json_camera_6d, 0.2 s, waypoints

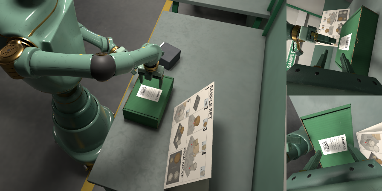R 38 -60 1240, 3 57 82, 94 27 -22, 85. L -44 -130 1291, 72 65 -26, -15 50 85, 40. Base. Camera 1155, -2 -56 -83
{"right": {"position": [0.038, -0.060, 1.240], "rotation": [0.342, -0.780, 0.523, 0.939, 0.265, -0.218], "gripper": 0.085}, "left": {"position": [-0.044, -0.130, 1.291], "rotation": [-0.682, 0.574, -0.454, -0.148, 0.499, 0.854], "gripper": 0.040}, "base": [0.000, 0.000, 0.000]}

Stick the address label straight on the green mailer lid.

{"right": {"position": [0.038, -0.073, 1.206], "rotation": [0.342, -0.778, 0.526, 0.939, 0.270, -0.211], "gripper": 0.095}, "left": {"position": [-0.044, -0.130, 1.291], "rotation": [-0.682, 0.574, -0.454, -0.148, 0.499, 0.854], "gripper": 0.040}, "base": [0.000, 0.000, 0.000]}
